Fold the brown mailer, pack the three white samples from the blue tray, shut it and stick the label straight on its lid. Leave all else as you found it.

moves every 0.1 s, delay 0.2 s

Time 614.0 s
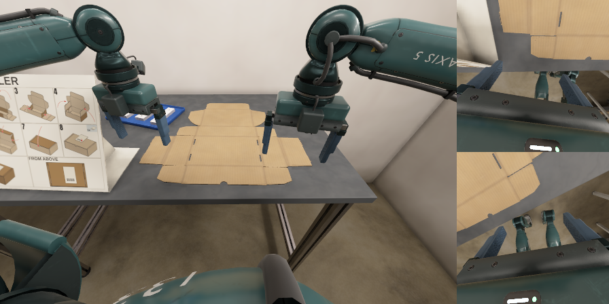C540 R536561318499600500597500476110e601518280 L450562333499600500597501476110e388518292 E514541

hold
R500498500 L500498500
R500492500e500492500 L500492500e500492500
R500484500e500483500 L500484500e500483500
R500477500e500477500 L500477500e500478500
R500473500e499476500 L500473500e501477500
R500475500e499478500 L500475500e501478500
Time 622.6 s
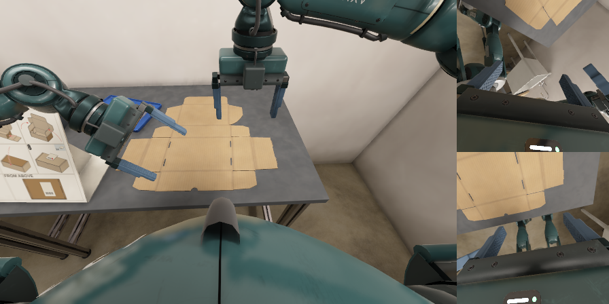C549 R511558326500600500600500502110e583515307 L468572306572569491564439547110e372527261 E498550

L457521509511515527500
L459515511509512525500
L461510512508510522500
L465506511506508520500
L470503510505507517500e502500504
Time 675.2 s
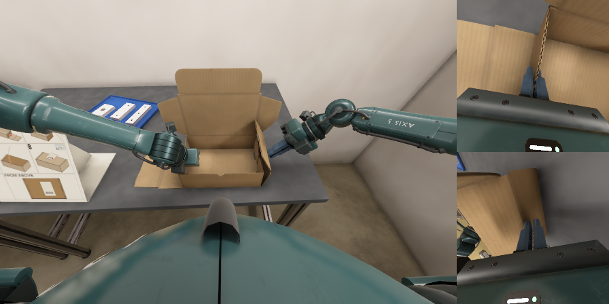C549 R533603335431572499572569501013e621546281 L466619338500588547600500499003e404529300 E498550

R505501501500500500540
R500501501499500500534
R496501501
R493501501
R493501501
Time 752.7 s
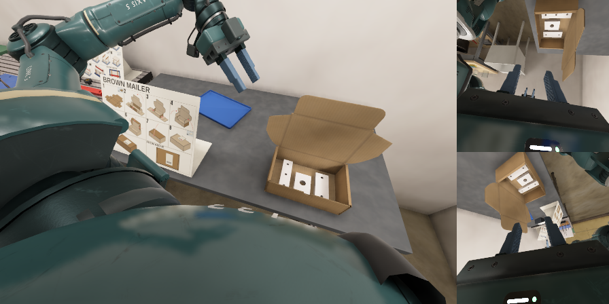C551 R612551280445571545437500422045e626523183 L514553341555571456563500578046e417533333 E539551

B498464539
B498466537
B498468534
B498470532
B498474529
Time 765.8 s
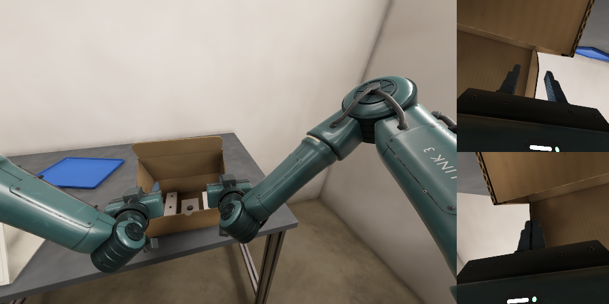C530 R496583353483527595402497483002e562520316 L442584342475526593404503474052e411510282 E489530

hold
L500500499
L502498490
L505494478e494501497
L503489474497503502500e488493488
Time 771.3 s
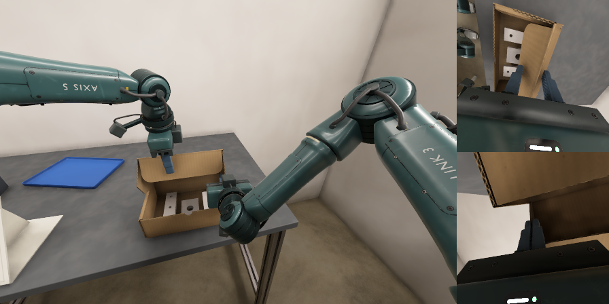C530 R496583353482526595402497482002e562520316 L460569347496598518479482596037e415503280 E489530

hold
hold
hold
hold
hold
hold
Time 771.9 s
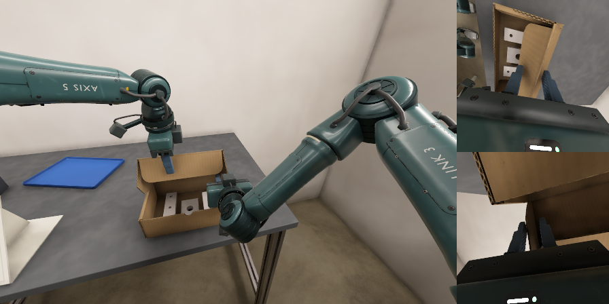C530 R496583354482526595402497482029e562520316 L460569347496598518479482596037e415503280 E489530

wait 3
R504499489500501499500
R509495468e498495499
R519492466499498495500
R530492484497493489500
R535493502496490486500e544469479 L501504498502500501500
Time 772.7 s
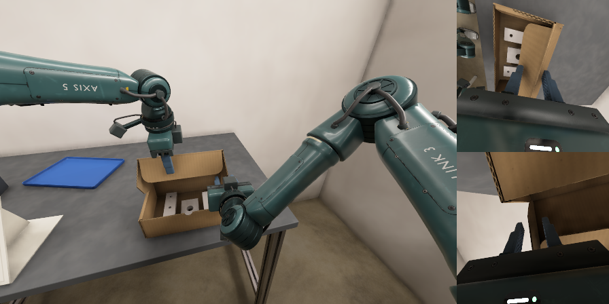C530 R499581345483527595402498482036e563518315 L460569347496598518479482596037e415503280 E489530

R534493507496490486500e529454470 L502508495508500502500
R528493506496490486500e528462470 L502512492513500503500
R522495506495490485500e540485475 L502515490515501504500
R516499505495489485500e547504481 L502517490516500504500
R510500505496488485500e539507484 L502518490516500504500
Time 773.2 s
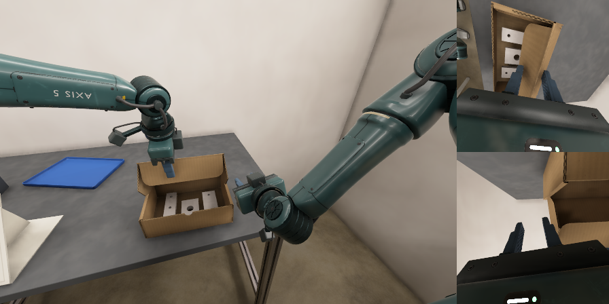C530 R514578346475536590407519467036e577503305 L461572345494596528480471594036e414501278 E489530

R507499504496488485500e529503485 L501518490516500503500e504493495
R506499504496488484500e521500485 L500519491516500504500e502501502
R505499504496488484500e516498487 L500519492516500504500e499509508
R505499504496488484500e512497489 L500519493516500504500e500514513
R505499504496489484500e508496490 L500519495515500503500
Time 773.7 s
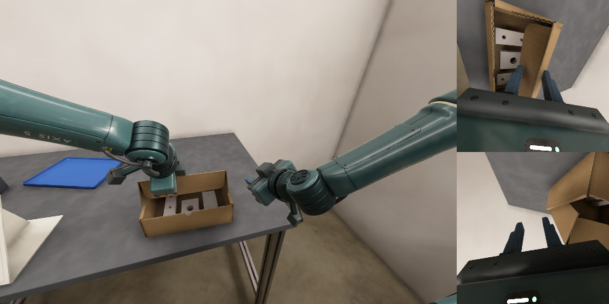C530 R519577348470550581425539447036e596504296 L462579339488582555483443581037e414496274 E489530

R505499504496489484500e505495491 L500519496515499504500
R504499503496488484500e502494493 L500516497513499503500
R505499503496488484500e500493494 L500509499508500502500
R505499503496488484500e498492496
R505499503496488484500e496492497 L499501500500500500500
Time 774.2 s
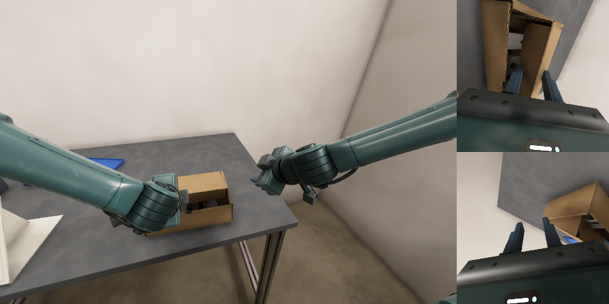C530 R522577349471566569454553429036e599501290 L463589336484562577487422561037e418503281 E489530

R505498504496488484500e496495499
R505499504496488484500e499501501
R506499503496489484500e501506504
R507500503496489484500e502510507
R506499503496488484500e502511509
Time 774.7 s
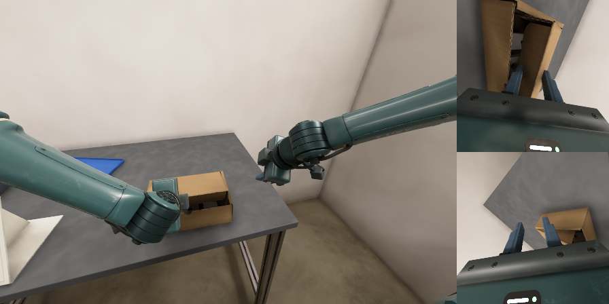C530 R525576351477577559483557420036e598499290 L463589336484561577488421560037e418503281 E489530

R506499503495488484500e501512510
R506498503496490486500e500511509
R504499502498494491500e499507506
hold
hold
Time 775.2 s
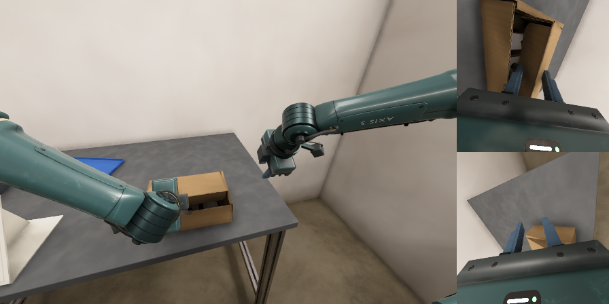C530 R528575353489586549516550415036e599505295 L463589336484561577488421560037e418503281 E489530

hold
hold
hold
R499500501
hold
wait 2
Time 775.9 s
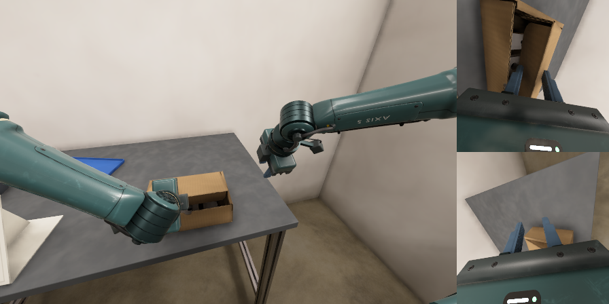C530 R528575353490587549517550415036e599505295 L463589336484561577488421560037e418503281 E489530

L500501501500500500514
hold
hold
hold
L501498497
L502492490
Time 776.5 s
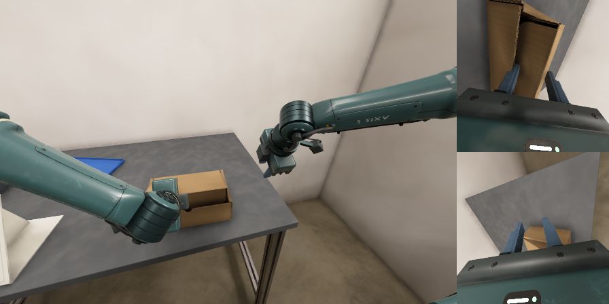C530 R528575353490587549517550415036e599505295 L463589336484561577488421560050e418504282 E489530

L504485483
L505481480498500500500
L504482484495500499500
L502485494489499498500
L501488503484499497500
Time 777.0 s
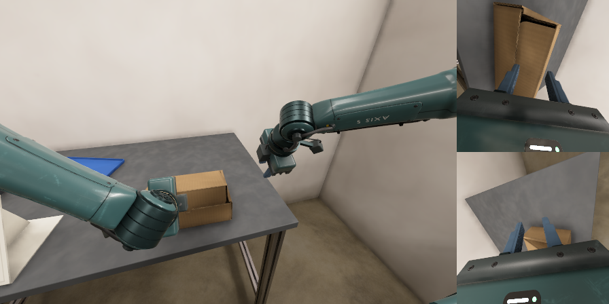C530 R528575353490587549517550415036e599505295 L465583329484563576488422562051e418499278 E489530

L502490509481500496500
L502491511480501495500
L501492511481500495500
L501493510481500495500
L501493510480501496500
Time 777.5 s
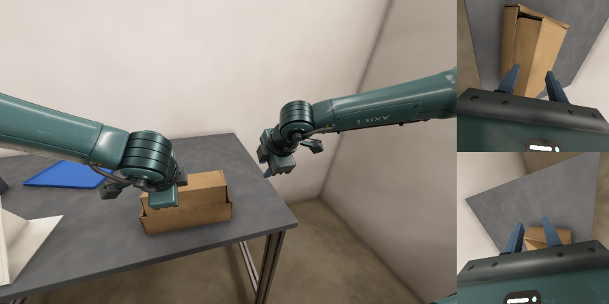C530 R528575353490587549517550415036e599505295 L465576333489586551482448584051e411497273 E489530

L501494511480501496500
L501497513481500496500
L500501515481500496500
L499507517481500496500
L500514516483500496500
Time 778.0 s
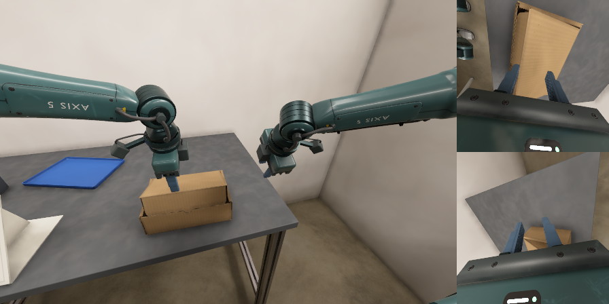C530 R528575353490587549517550415036e599505295 L465574339496598517480482596051e413505280 E489530

L500522510489500497500e512519515
L500529504
L500531499499500500500
L500531498
L500525499
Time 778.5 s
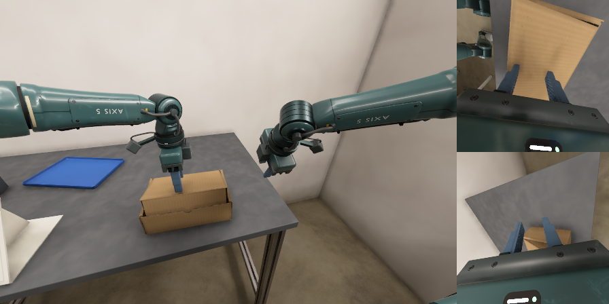C530 R528575353490587549517550415036e599505295 L465584343500600500479500598051e417513287 E489530

L500519500
L500515500
L500513500
L500508500
hold
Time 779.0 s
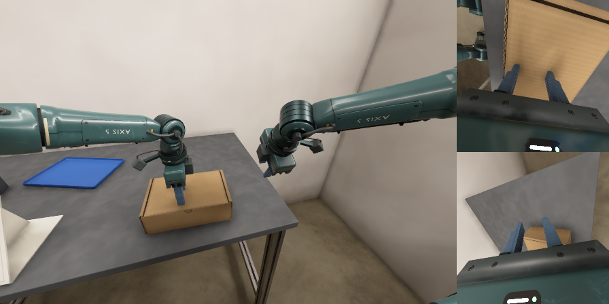C530 R528575353490587549517550415036e599505295 L466595343500600500479500598050e417519289 E489530

hold
R499501505499505506500e506511503 L498487498502500500486
R497501508498510511500e512522506 L497470496505500501500
R498500509498513513500e512524506 L495465494511500502500
R497499508498514514500 L494476490515500504500
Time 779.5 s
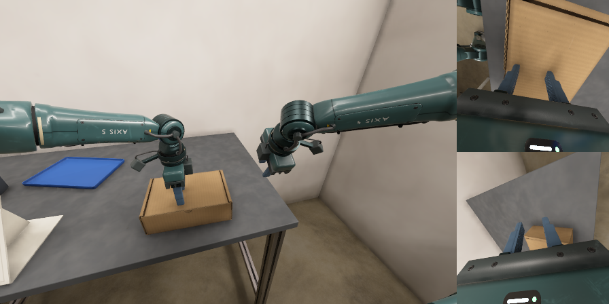C530 R527575354487586549508550414036e601510296 L465589342499600505479495598041e415515286 E489530

R496500509498514514500 L492484488517500504500
R496500509498513514500 L492487489517500504500
R497499510498513514500 L492488489517500504500
R497500509498513514500 L492488489517501504500e493478478
R497501509498513513500 L492488488517501503500
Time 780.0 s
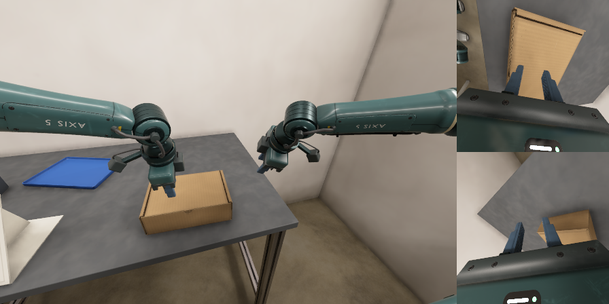C530 R526575359477584550474544414036e604516297 L461580337493594534481465592036e409502276 E489530

R497500509498513514500 L492487488518500503500
R496499509496513514500 L492487488517500504500
R496500509495512514500 L493487489517500504500
R496500509495512514500 L492487489517500504500
R497500509495512514500e501503500 L493488489516500503500
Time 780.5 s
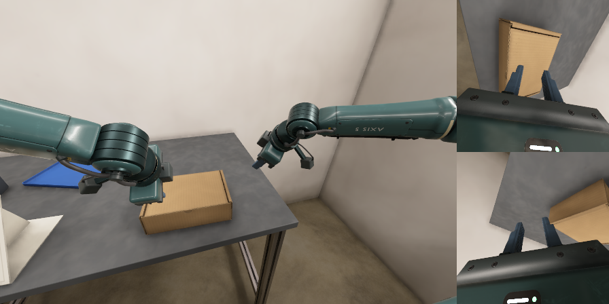C530 R524575363470581551448531420036e605519297 L458574331488580559485440579036e406495267 E489530

R497499509495512514500 L496492493511500502500e501494493
R497500509495512514500 L498497497
R497501509495512514500
R497500509495512514500
R497499509495511514500
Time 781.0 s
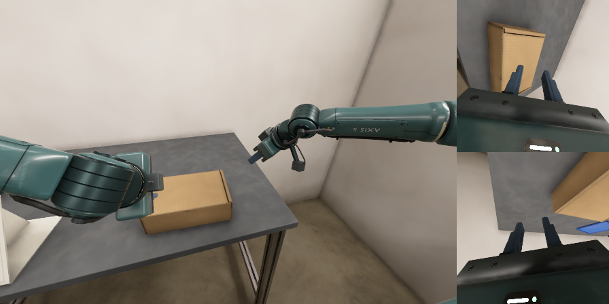C530 R522575369460576551425505434036e606522298 L455569327486567573487425565036e405491262 E489530

R497500508494511514500
R497500509493511514500
R496500509492510514500
R496500509492510514500
R496500509492510513500
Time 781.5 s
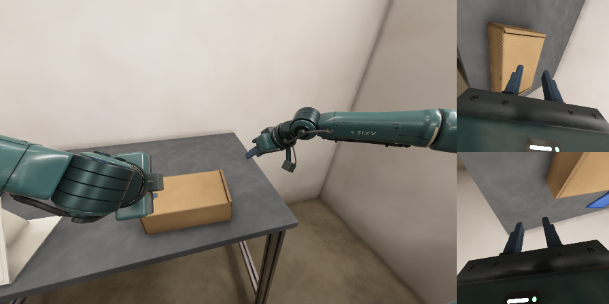C530 R521574373452571552416480450036e606525299 L455569327486567573487426566036e405491262 E489530

R497499509492510513500
R497500509492510514500
R497500509492511514500
R497500509492510514500
R496499509491509514500e497502503
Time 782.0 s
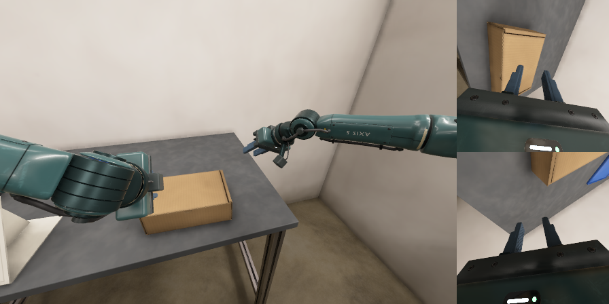C530 R519574378444566551417453470036e606528300 L455569327486567573487426566036e405491262 E489530

R497501509490509514500e497502503
R496499509490509513500e497506504
R497500509490509513500e498510504
R497500508489508514500e498510504
R497500509489508514500
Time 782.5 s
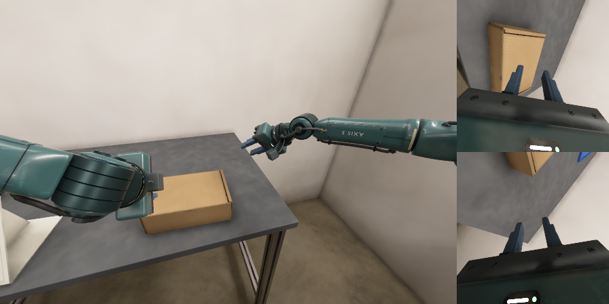C530 R517574383437560550430429497036e604532302 L455569327486567573487426566036e405491262 E489530

R497500509489508514500
R496500509490508513500
R497500509490508513500
R497499509490508513500
R498500505494505508500
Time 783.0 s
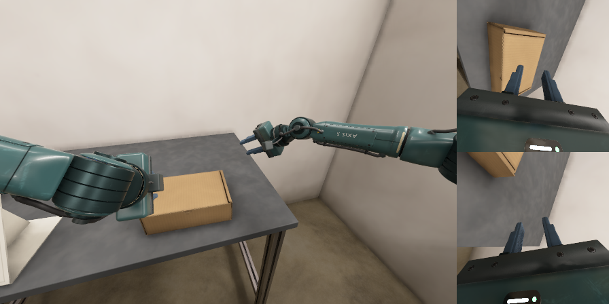C530 R515574387430552548451415521036e603537304 L455570327486567573487426566036e406491262 E489530

hold
R500500500500500500500
hold
hold
B503502506
B507506515
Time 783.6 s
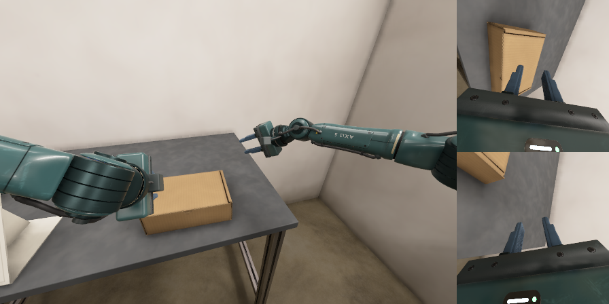C530 R515574389428550548458413528036e602538305 L455570327486567573487426566036e406491262 E489530

B512511527
B517516538
B522520549
B526524558
B529527565
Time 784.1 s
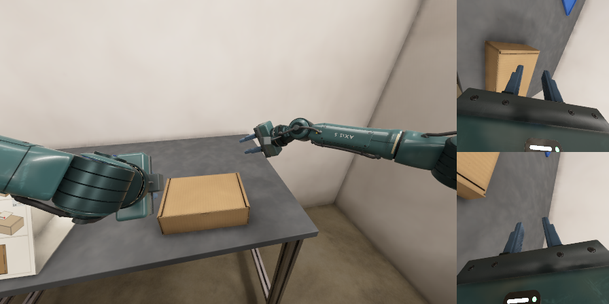C530 R514574389428550548458413528036e602538305 L455570327486567573487426566036e405491262 E489530

B531531572
B533533577
B535534580
L500500500 B535534581
B535534582
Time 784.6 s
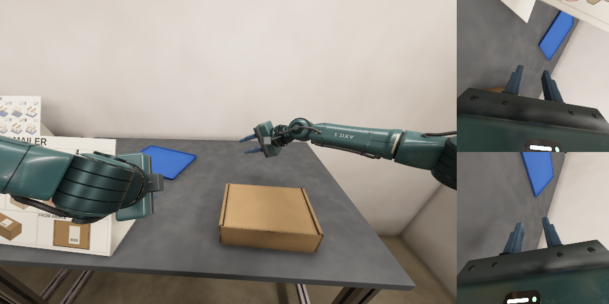C530 R515575389428550548458414528036e607538300 L455570327486567573487426566036e409491263 E489530

B535534581
B534533578
B531531572
B529528567
B526524559
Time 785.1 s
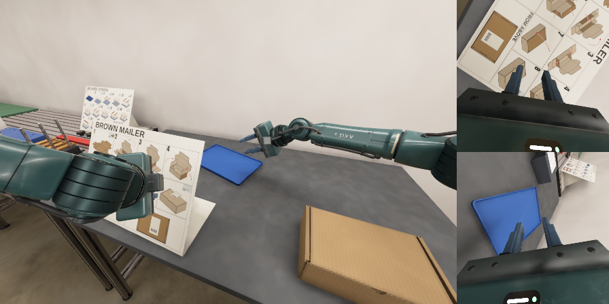C530 R515575389428550548458414528036e607538300 L455570327486567573487426566036e409491263 E489530

B522520550
B517516540
B513512529
B508507518
B503503507
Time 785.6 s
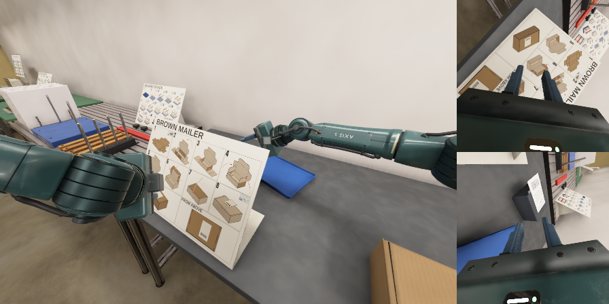C530 R515575389428550548458414528036e604538303 L455570327486567573487426566036e407491263 E489530

hold
hold
hold
hold
hold
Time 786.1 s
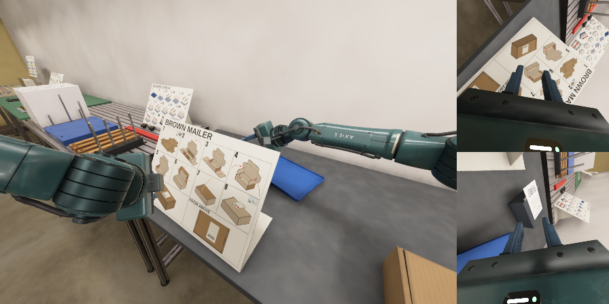C530 R515574389428550548458414528036e602538305 L455570327486567573487426566036e406491262 E489530

R498502500501500501500
R486512499504498506500
R472524497507496511500
R464531497508495513500
R464529498508496513500
R469524501506498511500
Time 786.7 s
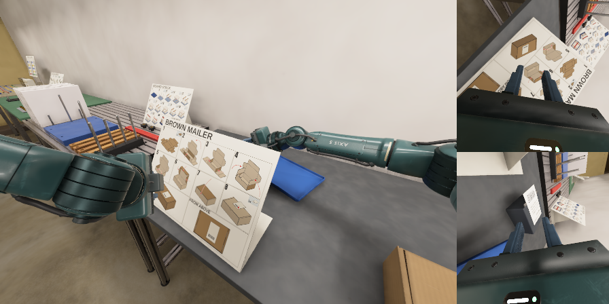C530 R507581388422539549467408521036e600551307 L455570327486567573487426566036e406491262 E489530

R474519504504499507500
R478512508
R480508509501500501500
R482505510
R483505509
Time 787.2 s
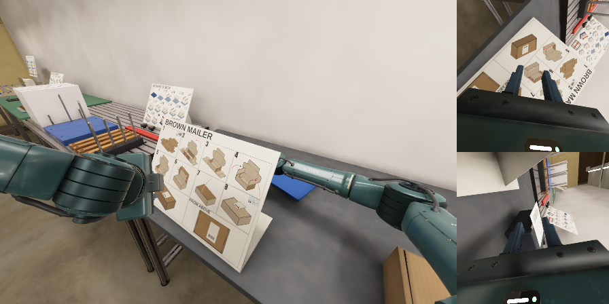C530 R494591390416525548479403513036e591567308 L455570327486567573487426566036e406491262 E489530

R484504509
R486503508
R491502505
hold
hold
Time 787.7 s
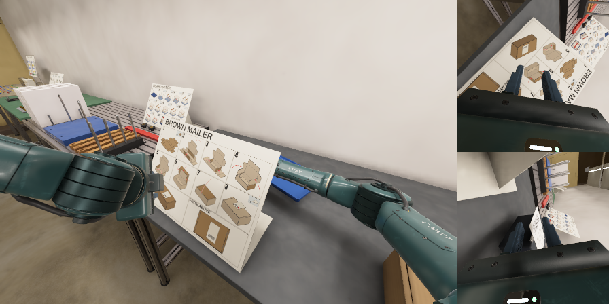C530 R484593395416524548479403512036e580570312 L455570327486567573487426566036e406491262 E489530

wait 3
R501500500
hold
hold
R500500500
hold
R500499500500500500464
R500497500
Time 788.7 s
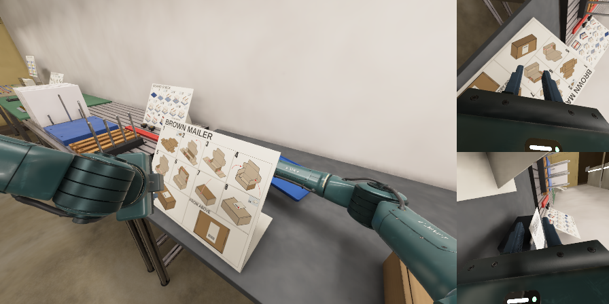C530 R484593395416524549479403512036e580570312 L455570327486567573487426566036e406491262 E489530

R500495500
R500494500
R500494500
R500494500
R500494501
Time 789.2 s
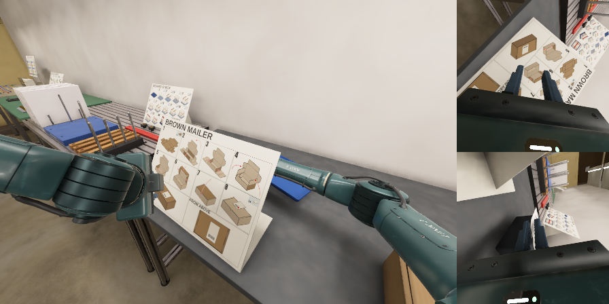C530 R484592395416524548479403513001e581568312 L455570327486567573487426566036e406491262 E489530

hold
hold
hold
hold
hold
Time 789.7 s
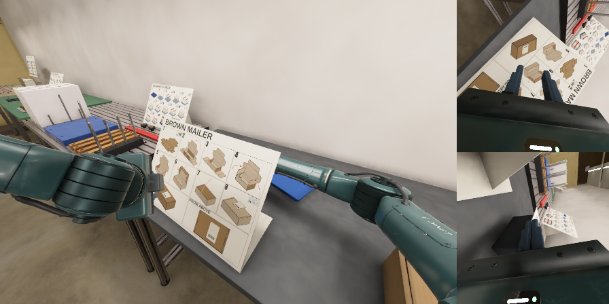C530 R484590395416524549479403512000e581567313 L455570327486567573487426566036e406491262 E489530

hold
R499500499
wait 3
R500500500
R500494500
R501484500
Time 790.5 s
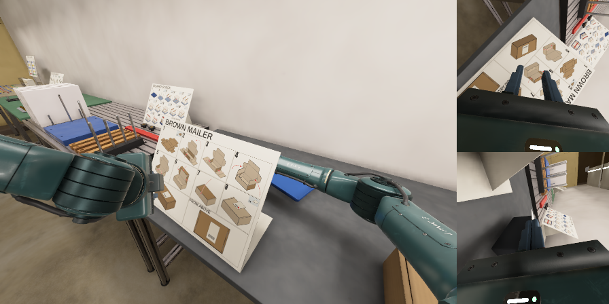C530 R484590395416524549479403512000e581567313 L455570327486567573487426566036e406491262 E489530

R504476499
R508474499500500499500
R517474497499500497500
R533475496497500495500
R544477494495500493500
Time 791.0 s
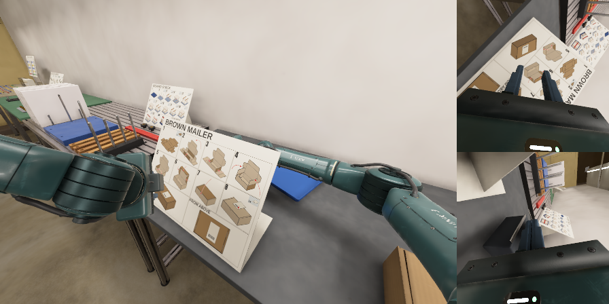C530 R486580394416525549478403512000e586557313 L455570327486567573487426566036e406491262 E489530

R549479494495500492500
R538484494496500494500
R520493497
hold
hold
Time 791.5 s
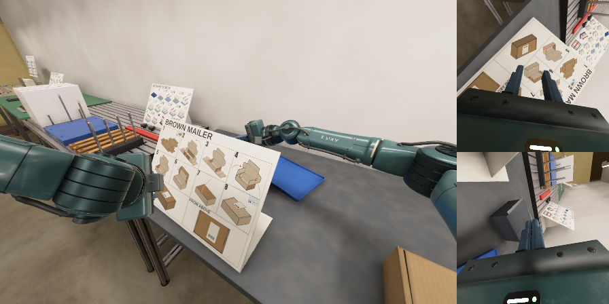C530 R506569391420537547468407519000e599545308 L455570327486567573487426566036e405491263 E489530

hold
B499499497
B495497490
B491493479
B485489468
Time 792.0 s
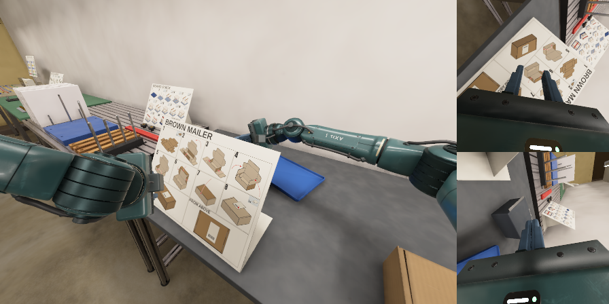C530 R507570391420538546468407519000e600545307 L455570327486567573487426566036e406491263 E489530

B481486457
B476483447
B472481439
B469479432
B466478426
